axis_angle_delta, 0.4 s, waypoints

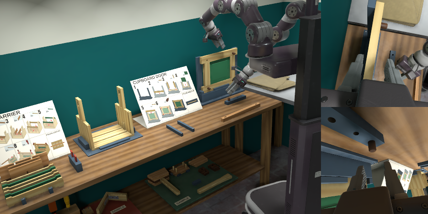R 482 126 86, 19 68 -71, -97 26 -1, 36. L 620 112 363, 15 -52 -84, -97 -26 -1, 42. Base. Camera -1279 1090 832, 89 -25 -38, -30 -95 -9

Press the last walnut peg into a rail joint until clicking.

right position: 0.0 0.0 -0.9; rotation: -0.80 -0.12 0.59 0.1
left position: 0.0 0.0 0.0
base: 0.0 0.0 0.0
